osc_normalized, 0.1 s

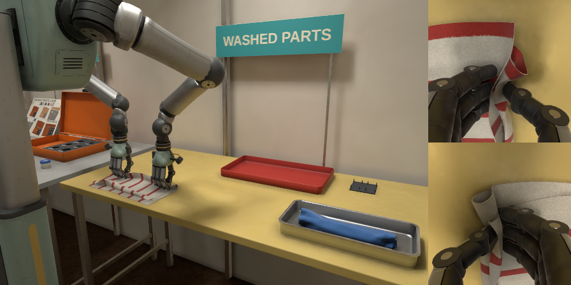R 399 -124 820, 0 0 -100, -100 0 0, 4, tips 0 -11 146, 23 10 146, 0 11 147, -23 9 147. L 403 124 820, 0 0 -100, 100 -1 0, 6, tips 0 12 145, 23 -12 146, 0 -11 147, -23 -11 146. Base. Camera -477 -919 1281, 82 52 -24, 53 -85 -2

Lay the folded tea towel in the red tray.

[-0.005, 0.001, 0.000, 0.000, 0.000, 0.000, 1.00, 0.000, -0.012, 0.001, 0.000, -0.009, 0.001, 0.000, -0.010, 0.002, 0.000, 0.000, 0.000, -0.004, -0.001, 0.000, 0.000, 0.000, 0.000, 1.00, 0.000, 0.011, -0.002, 0.000, 0.010, -0.002, 0.000, 0.013, 0.003, 0.000, 0.008, 0.000, 0.000, 0.000, 0.000]
